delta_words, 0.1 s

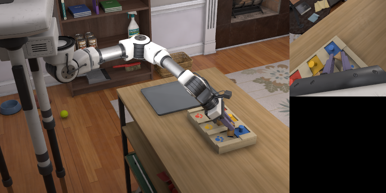R 306 884 1192, 64 76 -11, -17 1 -99, 22. Base. Camera 966, -2 53 85, 100 4 0

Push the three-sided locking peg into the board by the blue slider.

R down 5 tipaway 0 close 6 B500500500
